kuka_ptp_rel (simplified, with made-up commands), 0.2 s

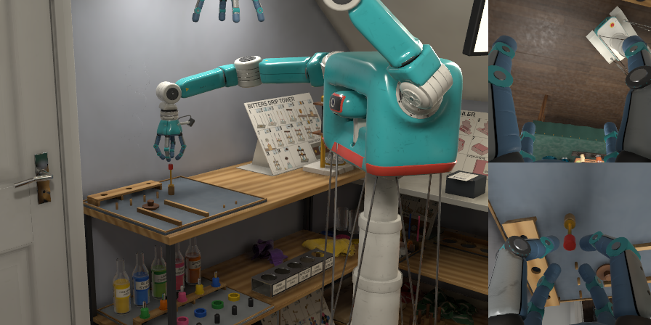R joints 71 59 -77 60 -86 78 123, 561 -439 1001, 0 0 -100, 33 94 0, 34, tips 0 -24 123, 23 0 123, 0 24 123, -23 0 123. L joints 138 33 -144 27 -19 115 -80, 504 241 1467, 0 0 -100, 1 -100 0, 126, tips 0 73 123, 73 0 123, 0 -73 123, -73 0 123. Torso joints 561. Base. Camera 806 1659 1493, -22 -95 -24, -97 23 0

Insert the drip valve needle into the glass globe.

R: PTP_REL {A1 -1.15, A2 -0.91, A3 -0.17, A4 -0.90, A5 -0.35, A6 -1.34, A7 -0.31}
R: GRIP(26.9)
R: SET_thumb({thumb_x 0.0, thumb_y 4.1, thumb_z -0.3})
R: SET_index({index_x -4.8, index_y 0.0, index_z -0.1})
R: SET_middle({middle_x 0.0, middle_y -3.7, middle_z -0.2})
R: SET_ring({ring_x 4.8, ring_y 0.0, ring_z -0.1})
L: PTP_REL {A1 0.15, A2 0.10, A3 -0.01, A4 0.31, A5 0.00, A6 -0.13, A7 0.07}
